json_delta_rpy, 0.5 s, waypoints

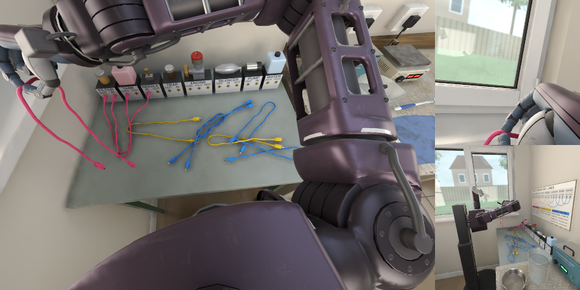R 384 193 351, -15 68 -71, 69 59 42, 0, tips 14 28 90, 16 41 91, 6 38 53, -8 36 46, -18 35 43. Base. Head -19 62. Camera 112 -23 521, 44 -15 -88, -33 -94 0

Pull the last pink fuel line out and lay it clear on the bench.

{"arm": {"position": {"x": 0.0, "y": 0.0, "z": 0.1}, "thumb": {"thumb_x": 2.0, "thumb_y": 12.1, "thumb_z": -5.8}, "index": {"index_x": 3.0, "index_y": -11.0, "index_z": -8.8}, "middle": {"middle_x": 0.0, "middle_y": 0.0, "middle_z": 0.1}, "ring": {"ring_x": -0.1, "ring_y": 0.1, "ring_z": -0.2}, "little": {"little_x": 0.3, "little_y": 0.0, "little_z": 0.2}}, "base": {"forward": 0.0, "left": 0.1, "turn_left": 0.0}, "head": {"pan": 0.1, "tilt": 0.0}}
